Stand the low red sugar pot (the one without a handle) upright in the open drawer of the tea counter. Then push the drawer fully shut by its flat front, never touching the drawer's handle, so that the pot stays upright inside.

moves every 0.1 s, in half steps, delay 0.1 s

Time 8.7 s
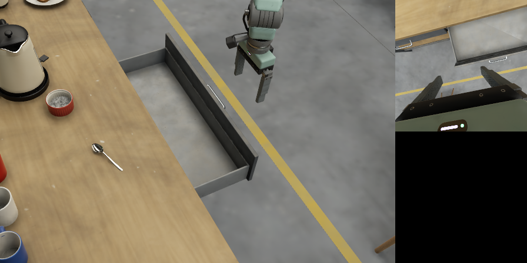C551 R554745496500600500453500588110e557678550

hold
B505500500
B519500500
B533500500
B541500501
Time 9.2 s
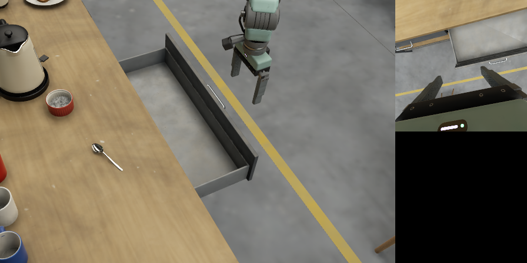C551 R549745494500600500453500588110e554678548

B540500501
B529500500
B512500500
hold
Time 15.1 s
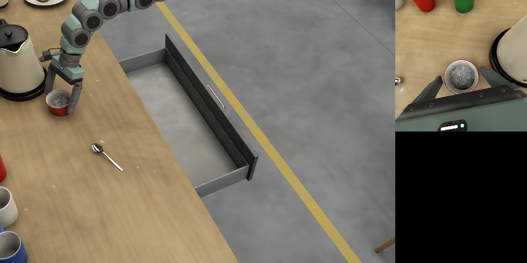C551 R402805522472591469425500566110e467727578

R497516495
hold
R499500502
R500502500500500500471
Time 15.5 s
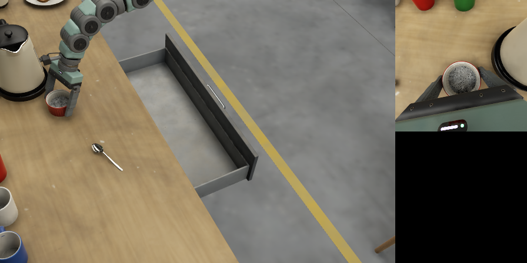C551 R401807521472591468425500566099e465725576

R500500500
hold
hold
R500490500
R500474500
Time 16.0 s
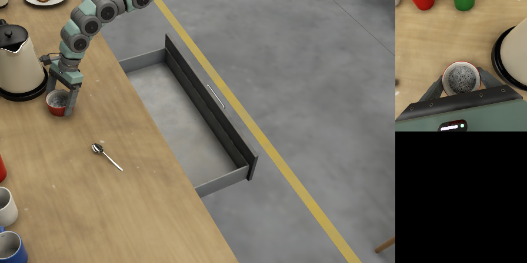C551 R401807521472590468425500566089e465725576

R498458499
R497452498
R498464499
R500482500
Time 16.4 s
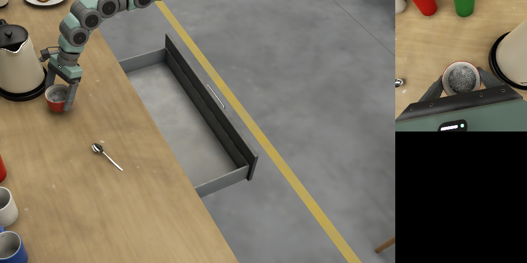C551 R401800521472590468425500566089e467725577

hold
R500500500
hold
hold
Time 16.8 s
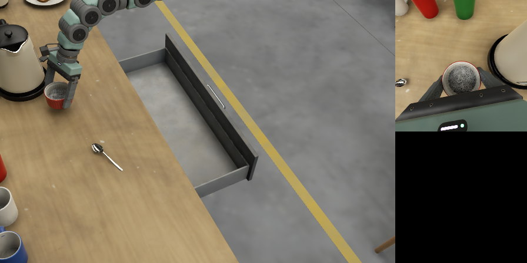C551 R401798521472591468425500566089e467725577

hold
hold
R523498500500498500500
R551498500500494500500
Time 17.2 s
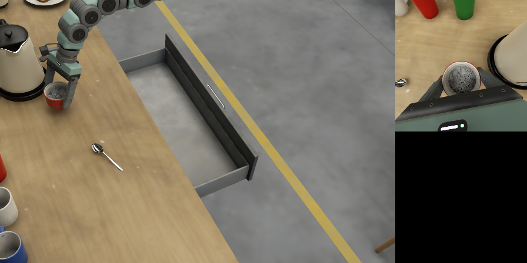C551 R401798521472591468425500566089e467725577

R582502499500490500500
R598502499500488500500
R608502499500486500500
R612500497500486500500
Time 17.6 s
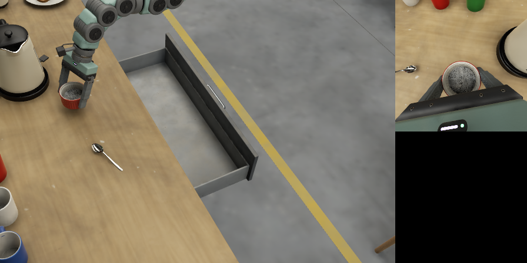C551 R417798521474591467421500561089e480735580

R615500497501486498500
R614502499501486498500
R612500497500486500500
R615502500501486498500
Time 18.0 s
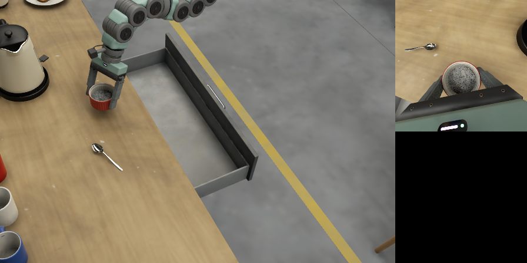C551 R441797521477590464415499553089e498744583

R615502500501486498500
R614500499500484497500
R615502500500484497500
R614504499501486498500
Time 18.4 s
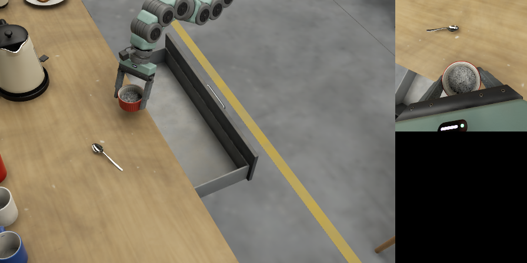C551 R462798522480590462411500545089e515749587

R614512499500484500500
R612524497500482500500
R600546500500484500500
R584566501500490500500
